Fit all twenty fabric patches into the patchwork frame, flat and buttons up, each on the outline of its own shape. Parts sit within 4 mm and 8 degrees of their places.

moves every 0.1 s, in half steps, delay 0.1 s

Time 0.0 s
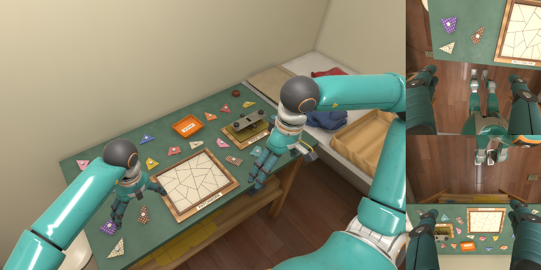C547 R546639347500600500421500439126t500425646i512574647m488574647e618595359 L454670335500600499579500562126t500575645i512426647m488426647e428617266

hold
B503498499
B512493498
B524485496
B535478494
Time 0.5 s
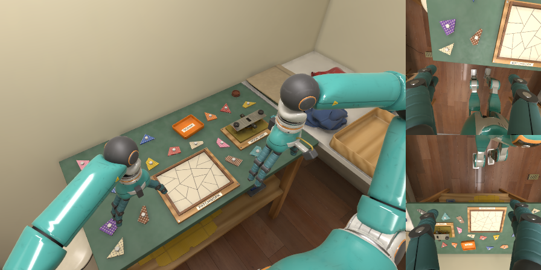C547 R546639350500600500421500439126t500425646i512574647m488574647e618595361 L454670339500600500579500561126t500575645i512426647m488426647e428617269

B544473493
B549470492
B551469491
B551469491
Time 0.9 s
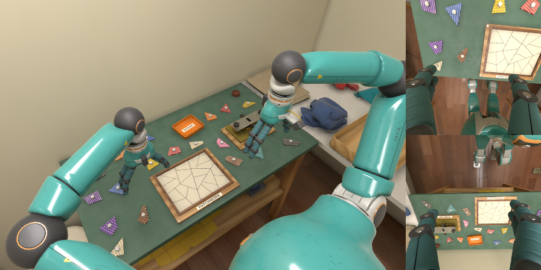C547 R545639374500600500419500441126t500425646i512574647m488574647e618595381 L454670365500600500580500559126t500575645i512426647m488426647e426617293

B546472492
B539476494
B531482495
B519489497
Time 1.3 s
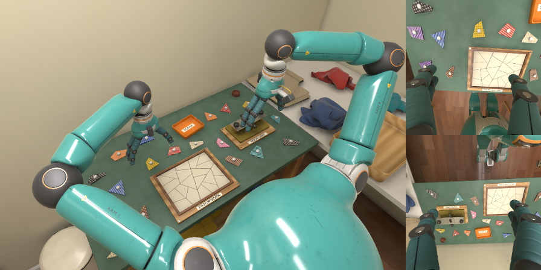C547 R546639398500600499418500443126t500425646i512574647m488574647e619595403 L454670391500600499582500558126t500575645i512426647m488426647e424617320

B508495499
hold
hold
hold
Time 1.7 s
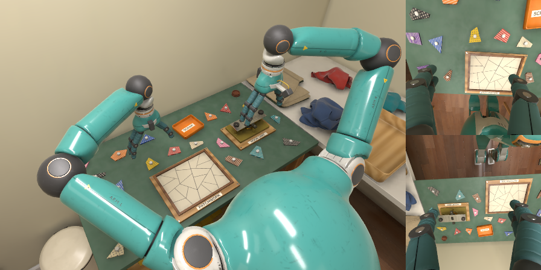C547 R546639401500600500418500443126t500425646i512574647m488574647e619595409 L454670394500600499582500557126t500575645i512426647m488426647e424617327

hold
hold
hold
hold
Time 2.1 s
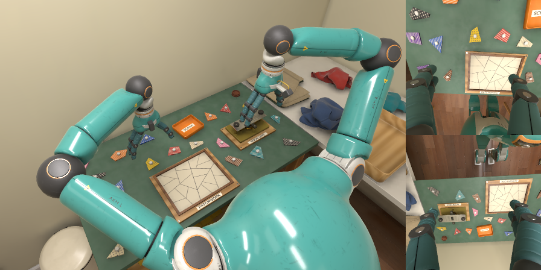C547 R546639401500600500418500443126t500425646i512574647m488574647e619595409 L454670394500600499582500557126t500575645i512426647m488426647e424617326

hold
R502500504
R505496509500502503500
R507494516502506504500
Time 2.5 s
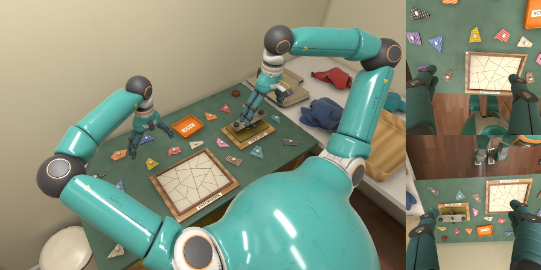C547 R546639402500600500418500443126t500425646i512574647m488574647e619595409 L454670394500600499582500557126t500575645i512426647m488426647e424617326

R511492522502508504500e518502494
R514490527502508507500e523504490
R518488532504510508500e529508493
R523488539502512510500e532514495
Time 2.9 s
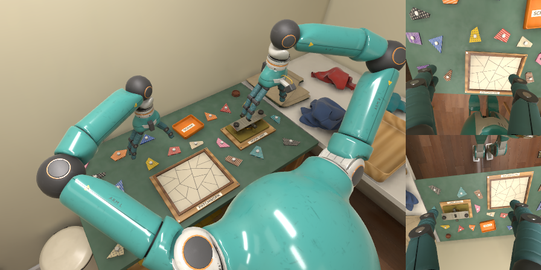C547 R548637407495600501415496448126t500425646i512574647m488574647e623596408 L454670394500600499582500557126t500575645i512426647m488426647e424617326

R526486544502512510500e535516495
R531488548501512511500e537522496
R534490551501514511500e540526499
R535494552500514513500e538530500
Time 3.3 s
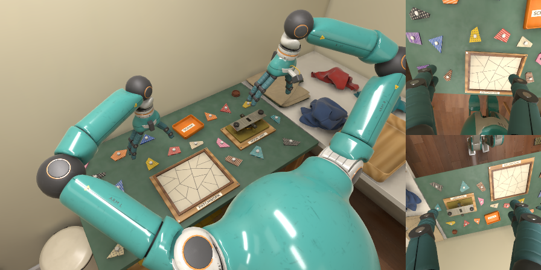C547 R554634417487599503411490456126t500425646i512574647m488574647e630600407 L454670394500600499582500557126t500575645i512426647m488426647e424617326

R537496553499512514500e540534502
R537502556499512514500e536540506
R537508556497512513500e532546511
R533514555494510513500e527548514
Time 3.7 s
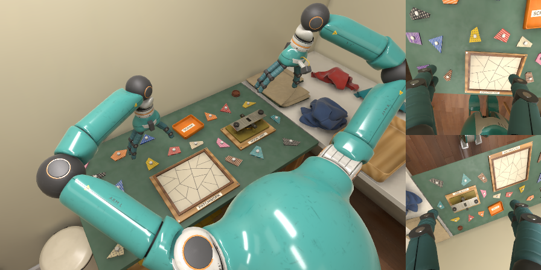C547 R561634429476597503409479465126t500425646i512574647m488574647e639608408 L454670394500600500582500557126t500575645i512426647m488426647e424617326

R528520554493506512500e522552518
R521528550493504512500e515552523
R511534547491502511500
R499538546492500509500e496554533
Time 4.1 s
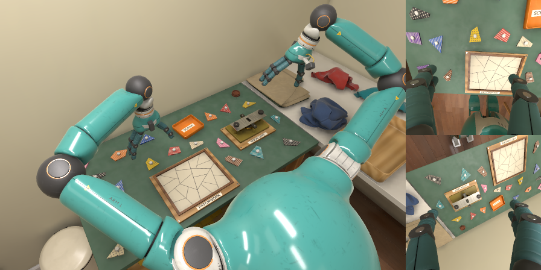C547 R566638440466594499410468470126t500425646i512574647m488574647e644620412 L454670394500600500582500557126t500575645i512426647m488426647e424617326

R492546542492496506500e488554537
R478544536491492505500e480548538
R469544532492490504500e471540539
R459544526494488501500e462536541
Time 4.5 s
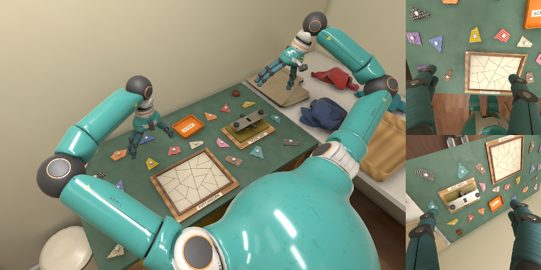C547 R563648449462592490413461469126t500425646i512574647m488574647e641631420 L454670394500600499582500557126t500575645i512426647m488426647e424617326

R451542519494486498500e453528542
R445538514497484495500e450524539
R443534510499484494500e444514537
R438532506501482493500e442506533 Le500500500
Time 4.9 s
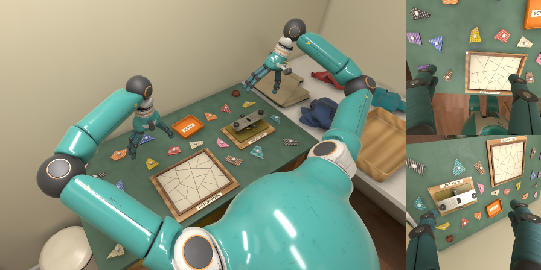C547 R552656452465592483417462461126t500425646i512574647m488574647e631638429 L454670394500600499582500557126t500575645i512426647m488426647e424617326

R439526502503482493500e440498529 Le498504499
R440520498506482489500e441492525 Le500500500
R443516495507482488500e440486523
R447512496509484489500e443482516 Le502496501
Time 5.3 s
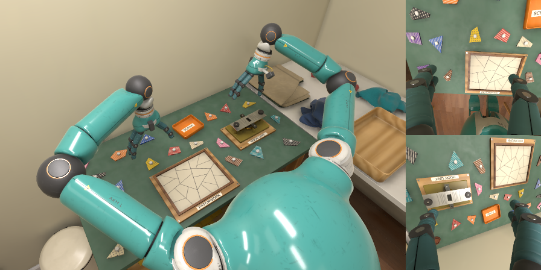C547 R539662453475595482420469448126t500425646i512574647m488574647e618638436 L454670394500600499582500557126t500575645i512426647m488426647e424617326

R453508495510484488500e447478511 Le500502500
R458506494510486488500e448480510
R463502495512488489500e454478506
R467500496510488490500e459476503
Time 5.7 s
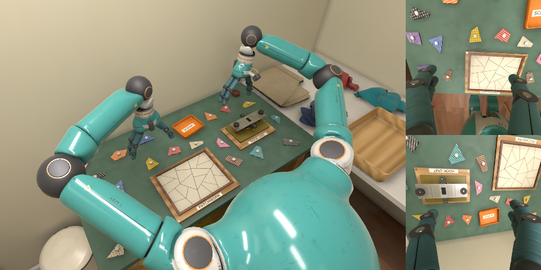C547 R529664451486598487425481437126t500425646i512574647m488574647e606633439 L454670394500600499582500557126t500575645i512426647m488426647e424617326

R471498497510490490500e467474499
R478498498509492492500e473478499
R481496498508494494500e476480498
R487498497507496495500
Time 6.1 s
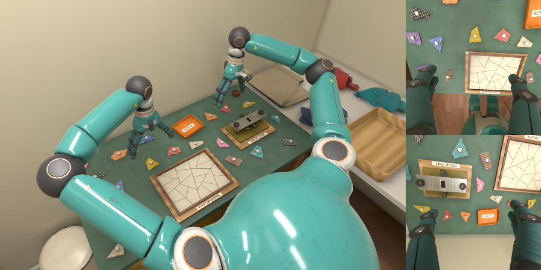C547 R523663451494600493428491431126t500425646i512574647m488574647e598628439 L454670394500600499582500557126t500575645i512426647m488426647e424617326

R491498498505496497500
R494498501
R499500502501500498500
hold
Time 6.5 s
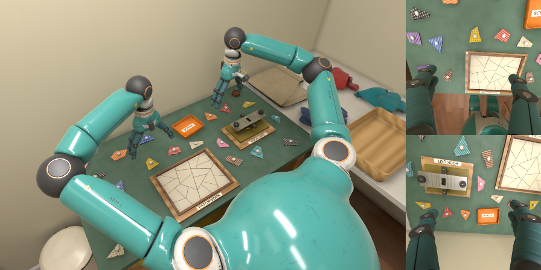C547 R521663451496600496430494429126t500425646i512574647m488574647e594626439 L454670394500600499582500557126t500575645i512426647m488426647e424617326

hold
R497502503t500502500i500498500m500498500 Lt500497500i500503500m500503500
R495506509500498500500t500511500i500489500m500489500 Lt500489500i500511500m500511500
R493512515t500512500i500488500m500488500 Lt500488500i500512500m500512500
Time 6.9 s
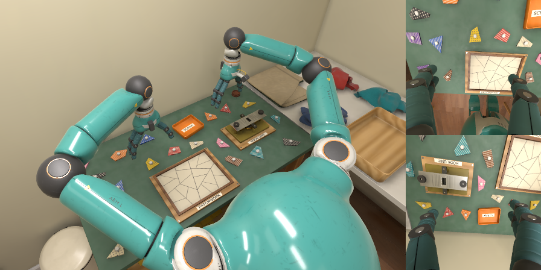C547 R521663451496600497430495429126t500425646i512573647m488573647e594626439 L454670394500600499582500557126t500574646i512427647m488427647e424617326

R492518519500498500500t500510499i500489499m500489499 Lt500489500i500511500m500511500
R490524522500498500500t500508499i500490499m500490499 Lt500492500i500511500m500511500
R487530526500498500500t500506500i500489500m500489500 Lt500494500i500511500m500511500
R485538531500496500500t500506500i500488500m500488500 Lt500495500i500511500m500511500
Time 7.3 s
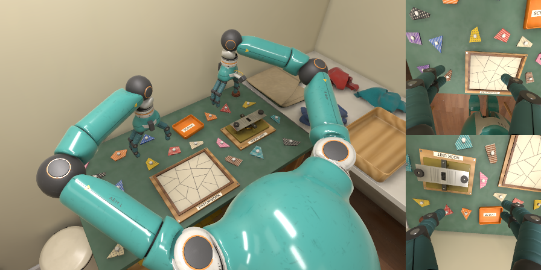C547 R519668456497600496431495428100t500440645i512557646m488557646e592628440 L454670394500600499582500557100t500560646i512443647m488443647e424617326

R485542534500496500500t500506500i500487500m500487500 Lt500495500i500511500m500511500
R485544534500496500500t500507500i500488500m500488500 Lt500493500i500511500m500511500
R485546534500496500500t500508500i500488500m500488500 Lt500492500i500511500m500511500
R484546533500496500500t500509500i500488500m500488500 Lt500491500i500512500m500512500
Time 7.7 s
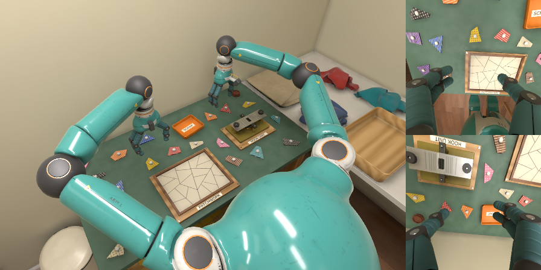C547 R516677463497600495433495426078t500447646i512543647m488543647e587633441 L454670394500600499582500557080t500553646i512456647m488456647e424617326

R484546533502496501500t500509500i500488500m500488500 Lt500491500i500512500m500512500
R485546531502496501500t500509500i500488500m500488500 Lt500491500i500512500m500512500
R486546533500496500500t500509500i500488500m500488500 Lt500492500i500512500m500512500
R486548533500496500500t500512500i500488500m500488500 Lt500489500i500513500m500513500
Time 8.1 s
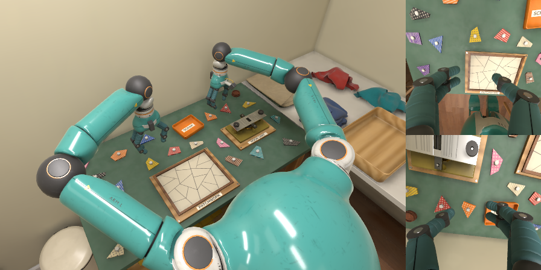C547 R512687470497600495435494424054t500458646i512529647m488529647e582638441 L454670394500600499582500557056t500542646i512470647m488470647e424617326

R485548531t500512500i500489500m500489500 Lt500488500i500513500m500513500
R486548530500498500500t500512500i500495500m500495500 Lt500488500i500506500m500506500
R487548528500496500500t500512500i500496500m500496500 Lt500487499i500505499m500505499
R487542526t500512500 Lt500486499
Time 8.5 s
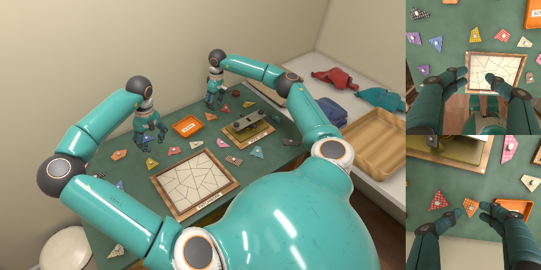C547 R508698477497600495437494423029t500472646i512518647m488518647e575643441 L454670394500600499582500557031t500529646i512482647m488482647e424617326

R490538522503498500500t500503499i500496499m500496499 Lt500493498i500507498m500507498
R493532518503498500500t500511496i500489497m500489497 Lt500497500i500501500m500501500
R494526513500498500500t500503499i500498499m500498499 Lt500496498i500503499m500503499
R495518509t500512497i500493498m500493498 Lt500486495i500508497m500508497
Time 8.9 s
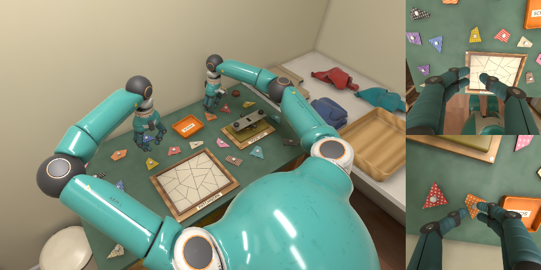C547 R506706482497600495439494421012t500483644i512512645m488512645e569647440 L454670394500600499582500557017t500520645i512486646m488486646e424617326

R496512505t500498502i500505502m500505502 Lt500499500i500501500m500501500
R499506502t500498502 Lt500494498i500505498m500505498
Lt500506503i500494502m500494502
hold
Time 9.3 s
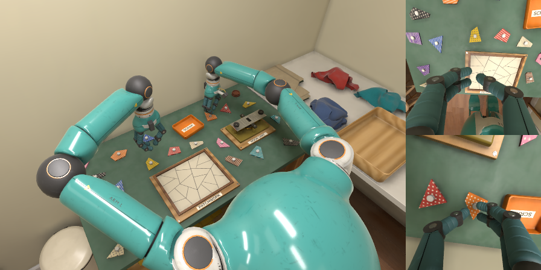C547 R506708483497600495439494421013t500484645i512514647m488514647e566649439 L454670394500600499582500557006t500513643i512490644m488490644e424617326

R500500500i500501500m500501500
R499504502
R494518501500498500500
R491532498
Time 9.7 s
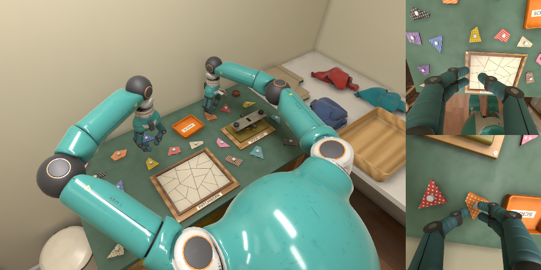C547 R505709483497600495439494421015t500483645i512516647m488516647e566649439 L454670394500600499582500557016t500517645i512484646m488484646e424617326

R493538499500498500500
R497534500t500504500i500495500m500495500
R500522500t500505500
R500514500t500503500i500495500m500495500
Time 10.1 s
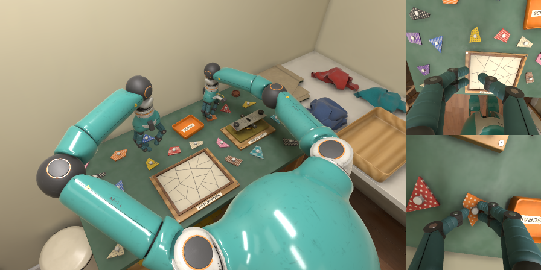C547 R504715483497600495440494420013t500484646i512514647m488514647e564653438 L454670394500600499582500557016t500517645i512484646m488484646e424617326

Rt500503498i500499499m500498499
Rt500506497i500497498m500497498
Rt500507497
hold
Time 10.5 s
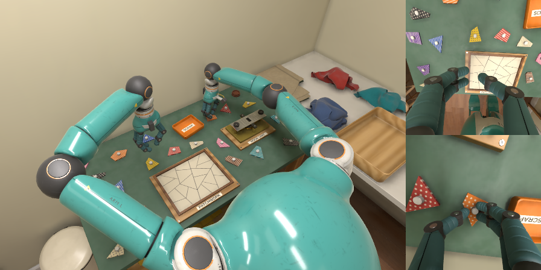C547 R504716483496600495440494420011t500484645i512512646m488512646e564653438 L454670394500600499582500557016t500517645i512484646m488484646e424617326

hold
R500486497 L490504490500502500500
R498462493500496500500 L481508476500506500500
R494452472500478500500i500497499 L468518456499508502500
R491460444500458500500t500502500 L460530442499510502500
